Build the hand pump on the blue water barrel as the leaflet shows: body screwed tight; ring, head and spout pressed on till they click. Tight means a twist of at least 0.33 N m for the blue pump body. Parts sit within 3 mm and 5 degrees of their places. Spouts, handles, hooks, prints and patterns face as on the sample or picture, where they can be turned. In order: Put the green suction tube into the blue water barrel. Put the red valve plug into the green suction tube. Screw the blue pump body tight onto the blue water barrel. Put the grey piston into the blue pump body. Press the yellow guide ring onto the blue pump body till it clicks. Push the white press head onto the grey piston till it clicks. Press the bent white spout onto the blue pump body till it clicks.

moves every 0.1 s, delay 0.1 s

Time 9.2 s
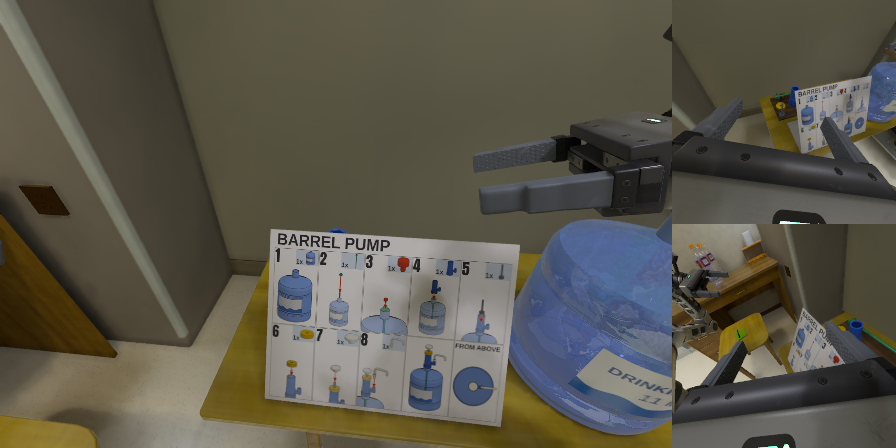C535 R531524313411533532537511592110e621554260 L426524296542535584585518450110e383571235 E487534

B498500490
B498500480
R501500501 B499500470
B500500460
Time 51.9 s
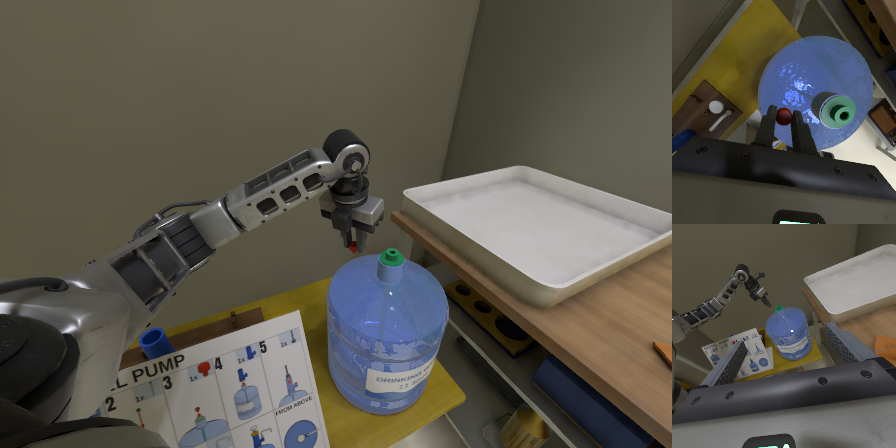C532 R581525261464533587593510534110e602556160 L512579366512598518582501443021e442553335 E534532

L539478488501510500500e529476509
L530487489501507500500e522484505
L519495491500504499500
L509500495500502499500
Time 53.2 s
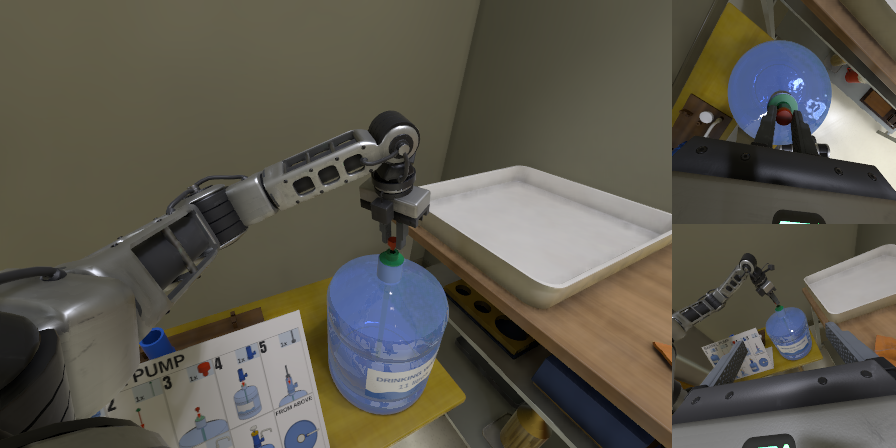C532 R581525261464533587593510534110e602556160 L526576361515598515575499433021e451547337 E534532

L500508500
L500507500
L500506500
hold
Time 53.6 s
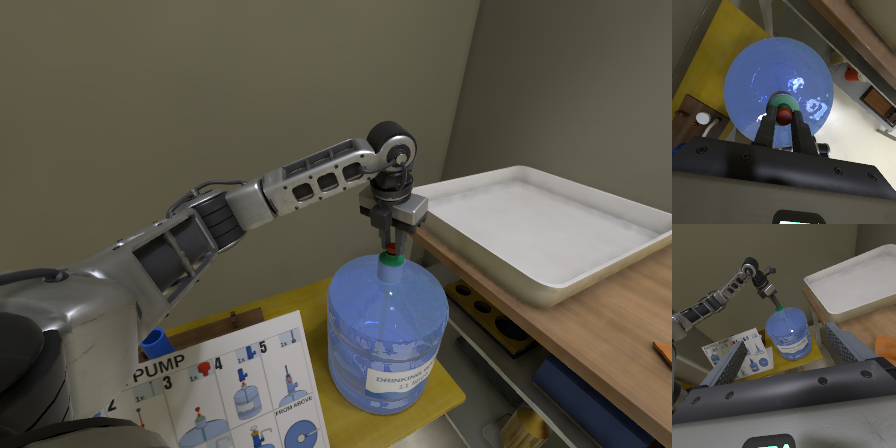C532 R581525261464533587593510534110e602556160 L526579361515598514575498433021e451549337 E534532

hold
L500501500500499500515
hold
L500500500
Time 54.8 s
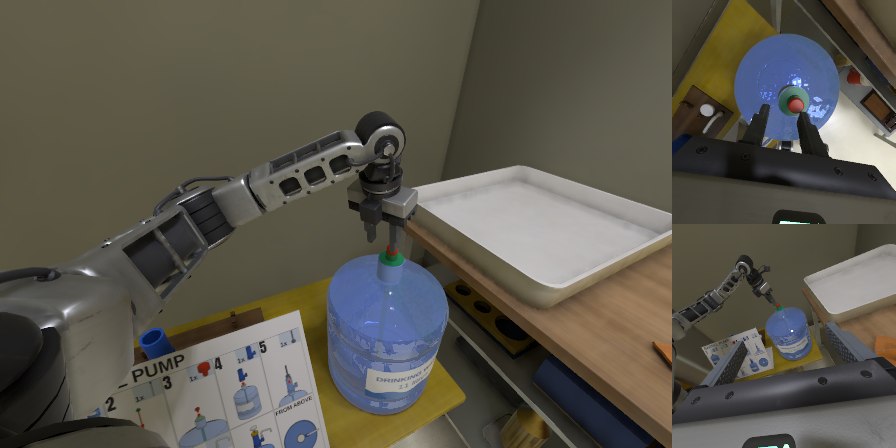C532 R581525261464533587593510535110e602556160 L515575360512598515582499442039e440547336 E534532

L448517498498488501500
L449518498498489501503
L450519498498490501500
L450521499498492502503
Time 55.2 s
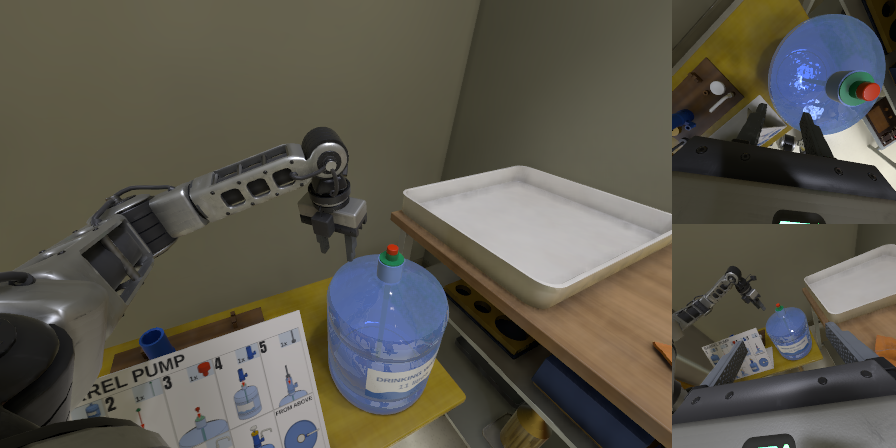C532 R581525261464533587593510535110e602556160 L492583359509599515591498458047e419547328 E534532

L450522499498492501500
L451522500498492501503
L451522499498493501500
L451523499498493501500
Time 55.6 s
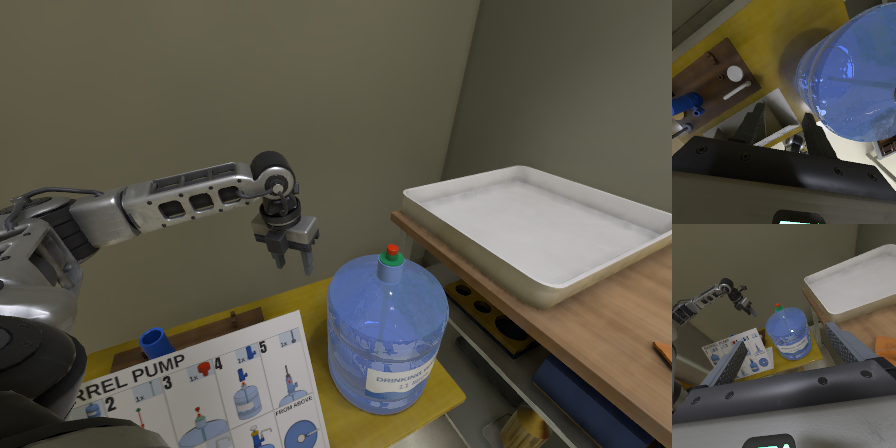C532 R581525261464533587593510535110e602556160 L471592359505599513595499470053e402540317 E534532

L451523499499493501500
L451524500499494501505
L452524499498494500500
L452524499498493500503
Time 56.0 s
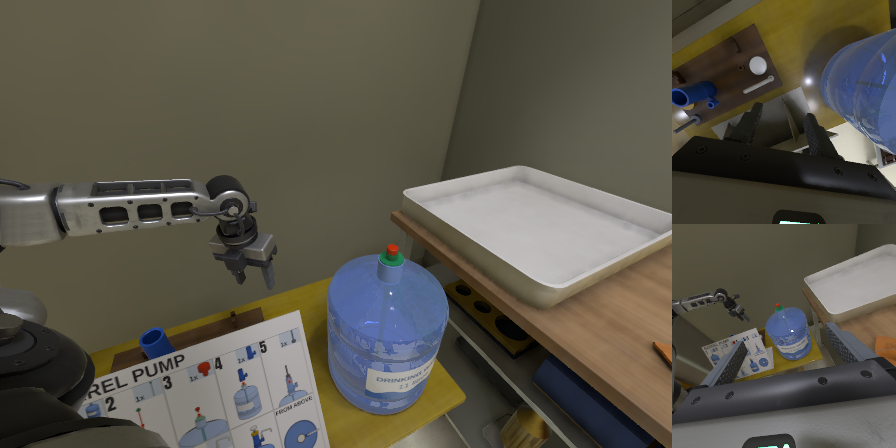C532 R581525261464533587593510534110e602556160 L449603358503599511598499479058e392529307 E534532

L452524499498493501500
L451525499498494501503
L452525499499494500500
L452524498499493500500
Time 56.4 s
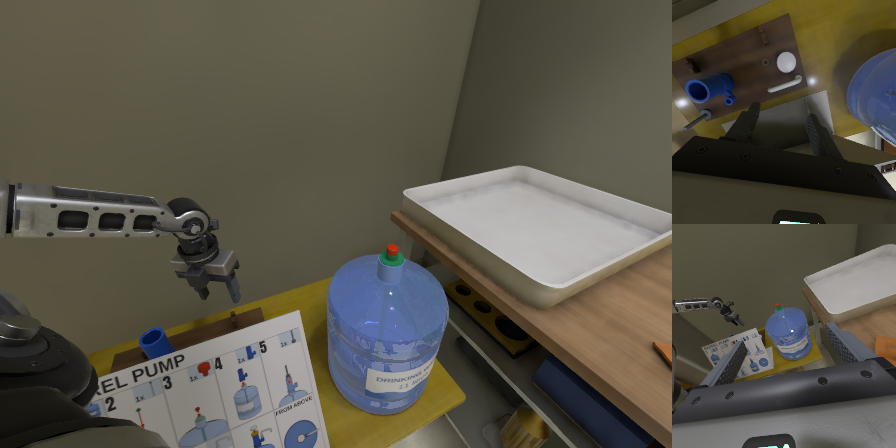C532 R581525261464533587593510534110e602556160 L427614357502600508599499489064e390522302 E534532

L452525498498493501500
L452525498497493501505
L454526497497493500500
L454526496498493500500
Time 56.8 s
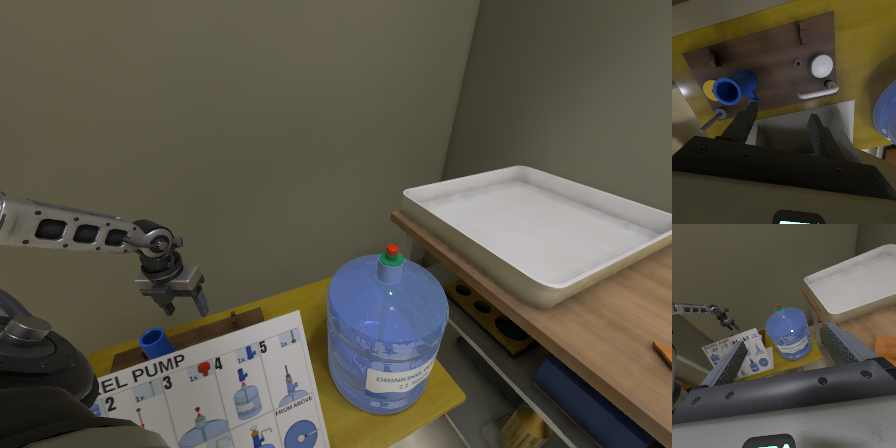C532 R581525261464533587593510534110e602556160 L406625356501600505600499500069e390523302 E534532

L456526496498493501500
L460524496497493501503
L470518496497495500500
L481512497499497500500
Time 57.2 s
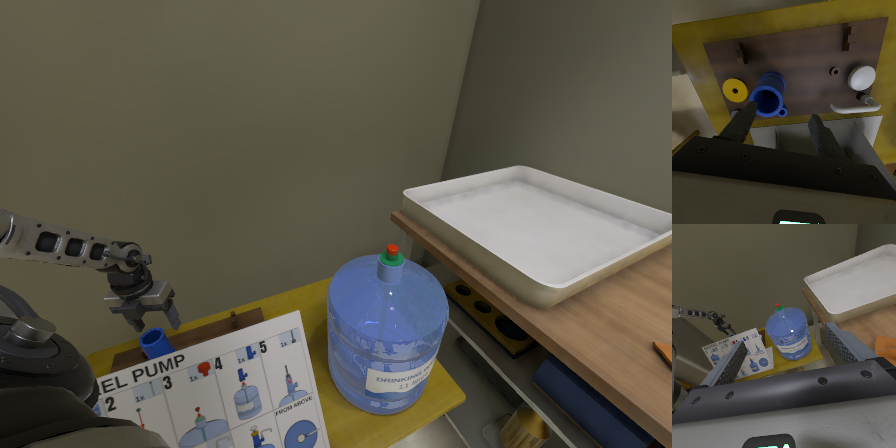C532 R581525261464533587593510534110e602556160 L388636354500600501599500511072e391529305 E534532

L492506498
hold
L500499500
hold
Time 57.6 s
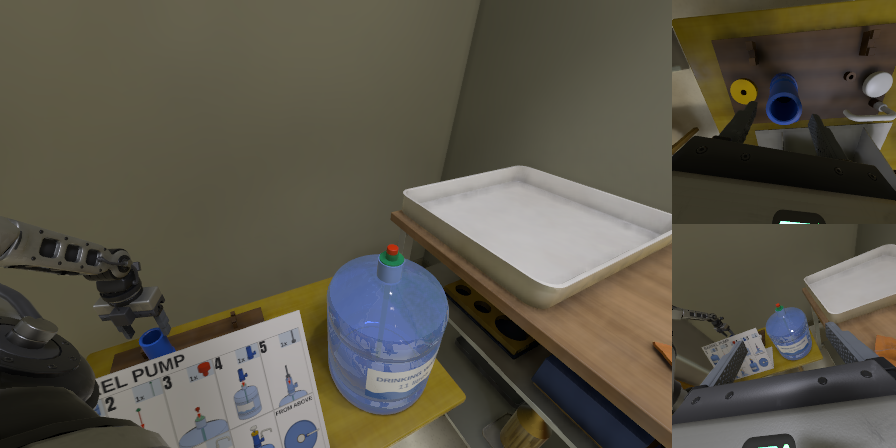C532 R581525261464533587593510534110e602556160 L384638354500600500599499513072e391530306 E534532

hold
hold
L500505500499500500500
L500510500
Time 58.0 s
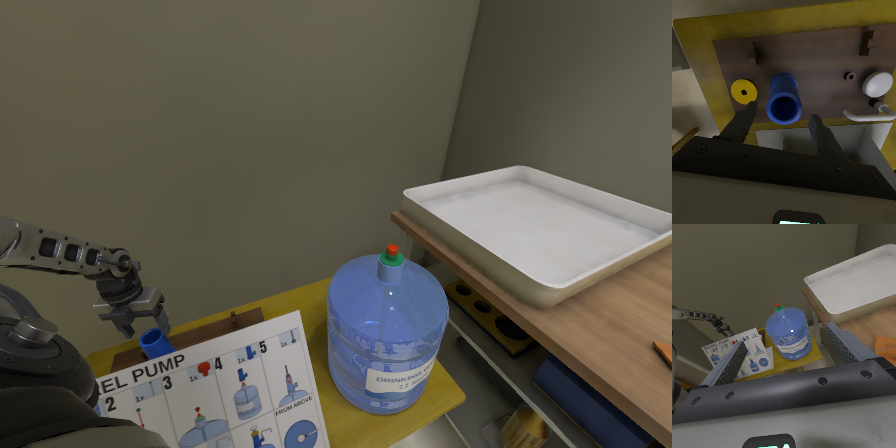C532 R581525261464533587593510534110e602556160 L384639354500600500599500513072e391531306 E534532

L500514500
L501515500
L500515500
L500514500
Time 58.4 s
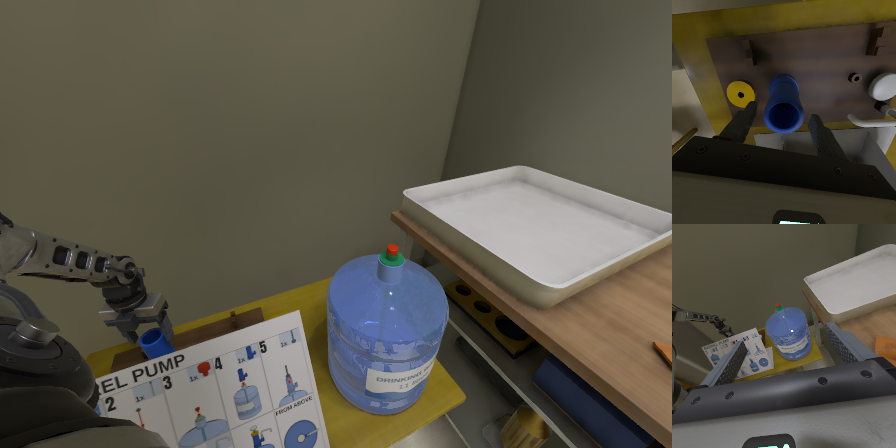C532 R581525261464533587593510534110e602556160 L384645354500600499599500513072e393536308 E534532

L500512500
L500510501
hold
L500501500
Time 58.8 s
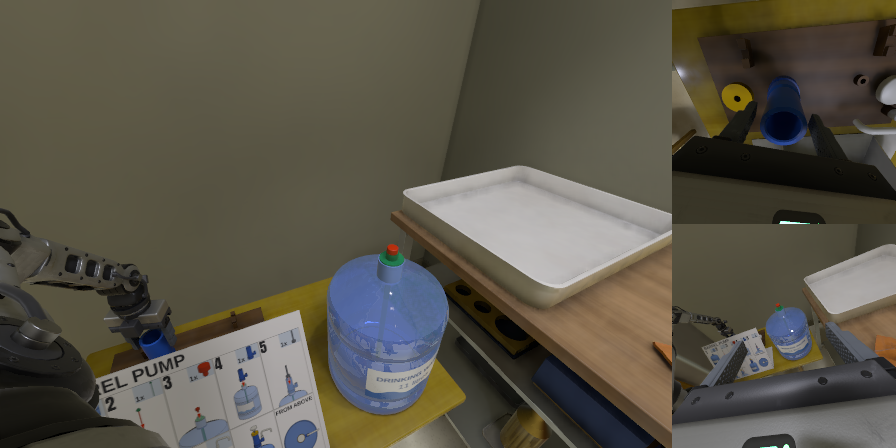C532 R581525261464533587593510534110e602556160 L385649354500600499599500512072e394539309 E534532

hold
hold
L500500500500499501475
hold
L500500500500500500500
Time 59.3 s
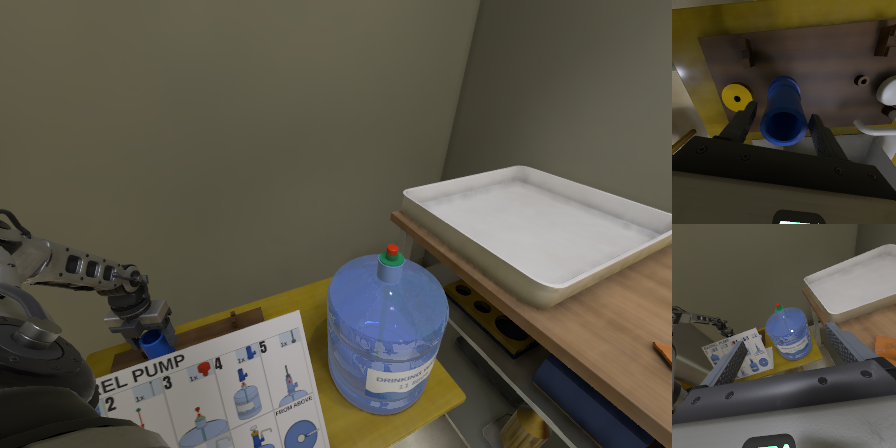C532 R581525261464533587593510534110e602556160 L385649354500600500599501513051e394539309 E534532

hold
L500499500
L500493500
L502485502500499500500
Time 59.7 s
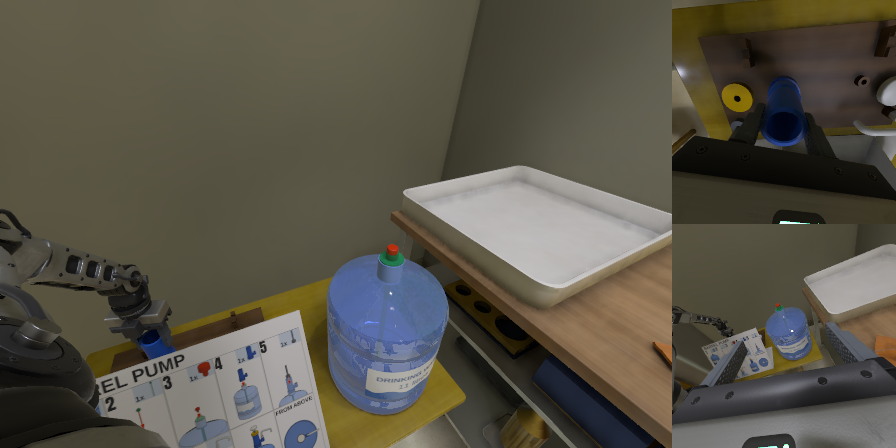C532 R581525261464533587593510534110e602556160 L385649354500600499599500513052e394538309 E534532

L512482512500494500500
L524484523500489500500
L532487530500485500500
L537489534500482500500
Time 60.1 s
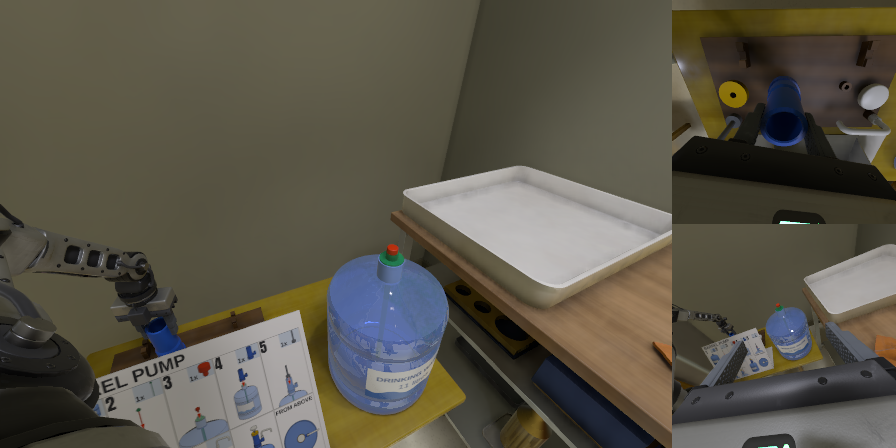C532 R581525261464533587593510534110e602556160 L392642361500600499597501525052e395538310 E534532

L540488534501482500500
L541485531501482500500
L542482528500483500500
L543480526500484500500e517505515
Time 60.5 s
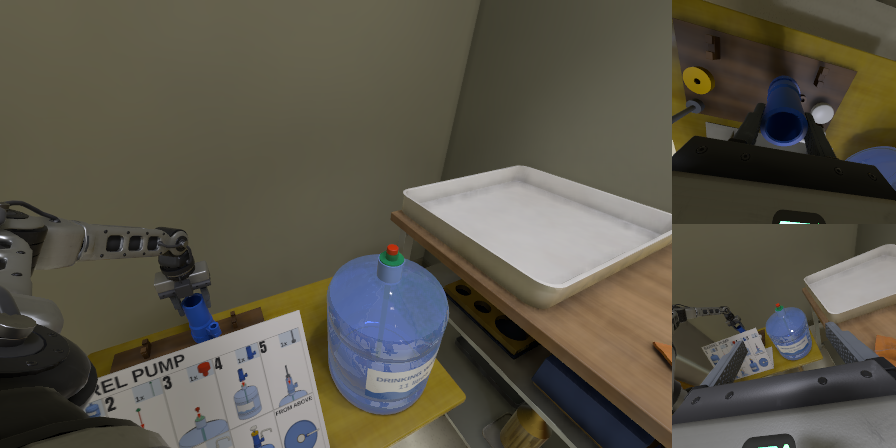C532 R581525261464533587593510534110e602556160 L409636375500600500587500550052e401544315 E534532

L543477523501484500500
L543474520501485499500
L543472515500487499500
L542469512500488500500
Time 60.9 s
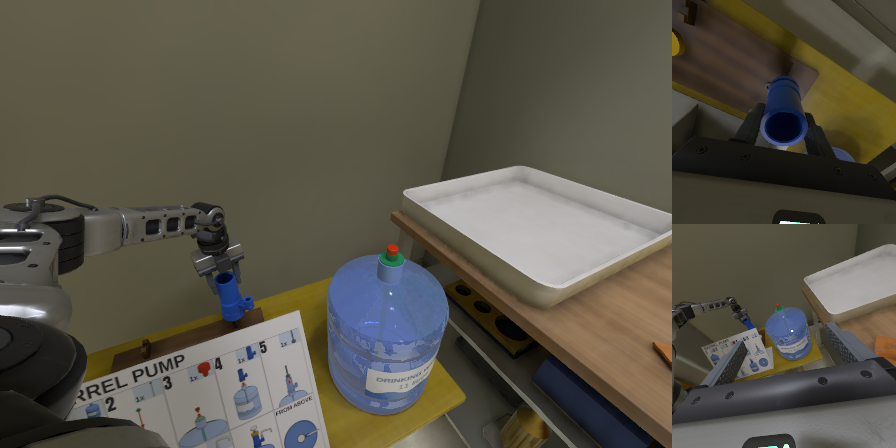C532 R581525261464533587593510534110e602556160 L428625385500600500573500568052e407544321 E534532

L541467508500489500500
L541465505500490500500
L540464502500491500500
L538463499500492500500
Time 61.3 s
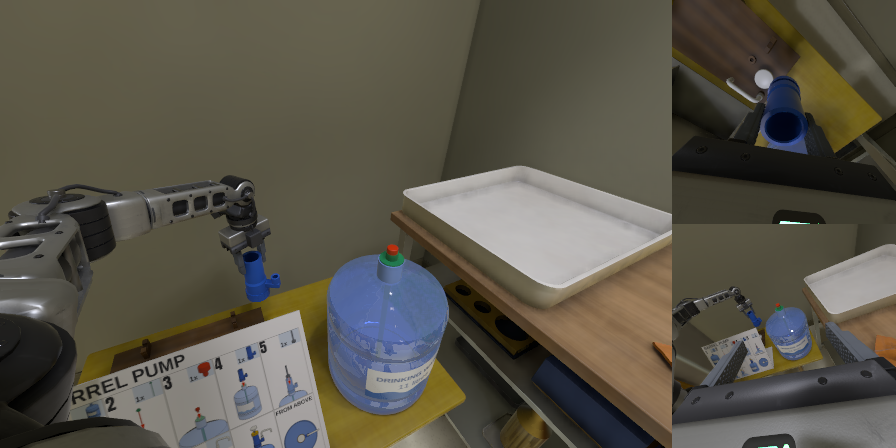C532 R581525261464533587593510534110e602556160 L446610388499600500561500579052e413543326 E534532

L536461496500494500500
L536460493500495499500
L535460491500496499500
L534460489499496500500
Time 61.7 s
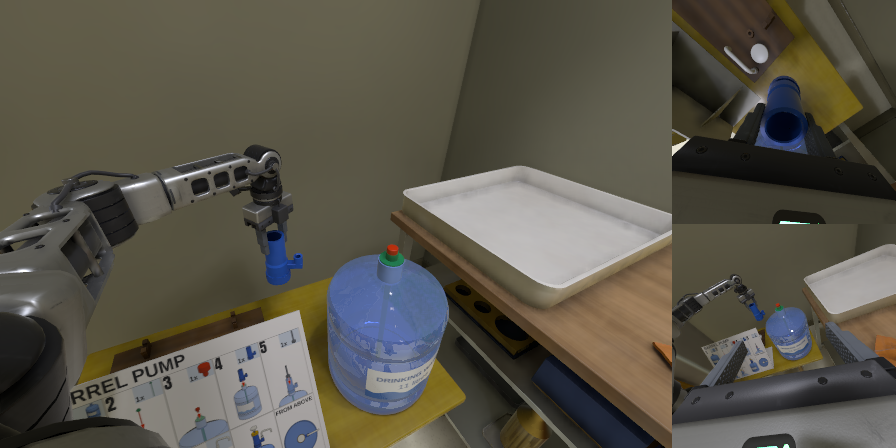C532 R581525261464533587593510534110e602556160 L462593386500600501553499585052e418540330 E534532

L534460488499496500500
L535461488500496500500
L535462487500496500500
L536463487500496500500
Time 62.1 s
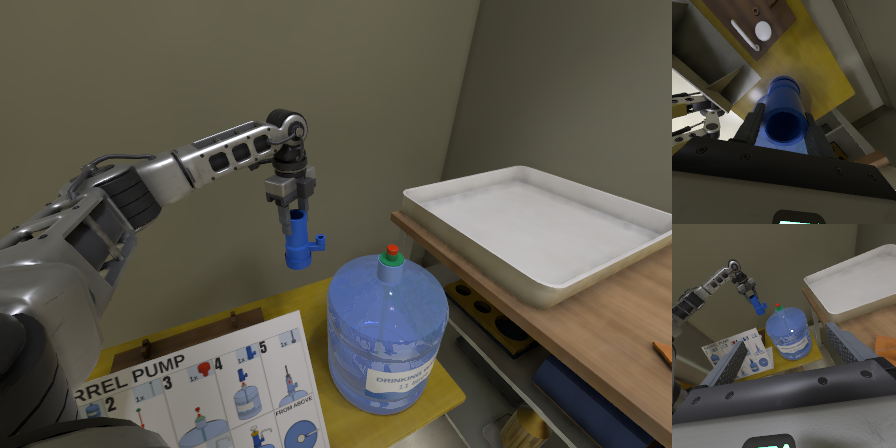C532 R581525261464533587593510534110e602556160 L478575381500600500548500588052e427536334 E534532

Re500499500 L537464486500495500500e525481508
Re500498500 L538465485500495500500e524473506
L539467483500494499500e524470504
L541470482500493499500e527468502
